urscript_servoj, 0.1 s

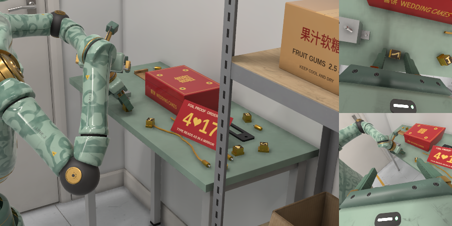R joints 44 44 11 141 -112 105 -28, 398 -174 1071, 34 82 -45, 90 -43 -10, 110. L joints 97 30 -99 114 -163 101 63, 550 106 824, 52 7 -85, 10 -99 -2, 46. Torso joints 213. Base. Camera -23 -1590 1581, 36 84 -40, 92 -39 2
servoj([0.7745, 0.7655, 0.1853, 2.4653, -1.9519, 1.8343, -0.4823]) # right
rq_move(0) # right
servoj([1.6921, 0.5203, -1.7225, 1.9813, -2.8535, 1.7644, 1.1078]) # left
rq_move(147) # left
set_torso([0.213])
set_base([0.000, 0.000, 0.0000])

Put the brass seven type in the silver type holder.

servoj([1.6909, 0.5198, -1.7220, 1.9797, -2.8538, 1.7639, 1.1070]) # left
rq_move(240) # left
